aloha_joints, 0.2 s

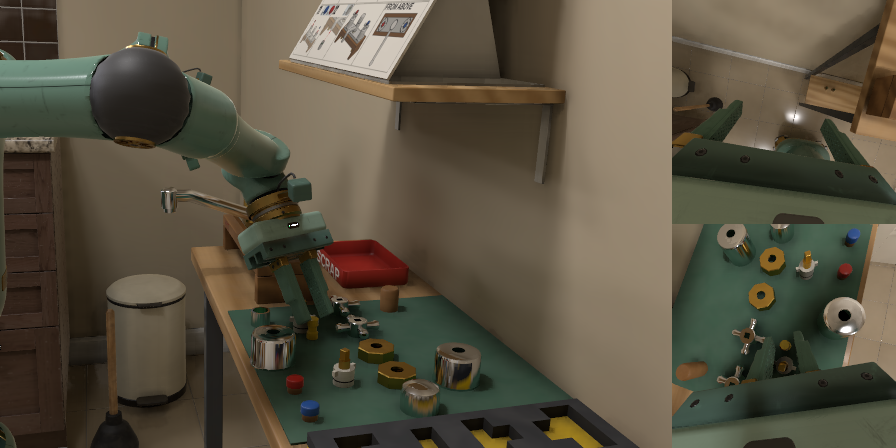R joints 114 45 -117 108 -153 110 94, 550 -330 39, 26 -52 -82, -90 -44 0, 28. L joints 73 68 -48 129 113 -118 -87, 474 309 119, 34 0 -94, 0 -100 0, 110. Torso joints 227. Base. Camera 298 -1183 385, 30 92 -25, 95 -30 4
[1.270, 1.195, -0.835, 2.259, 1.974, -2.052, -1.519, 1.00, 1.981, 0.783, -2.044, 1.878, -2.669, 1.926, 1.641, 0.25, 0.227, 0.000, 0.000, 0.000]

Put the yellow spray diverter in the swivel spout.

[1.260, 1.192, -0.836, 2.254, 1.962, -2.046, -1.525, 1.00, 1.966, 0.776, -2.049, 1.867, -2.668, 1.910, 1.653, 0.25, 0.229, 0.000, 0.000, 0.000]
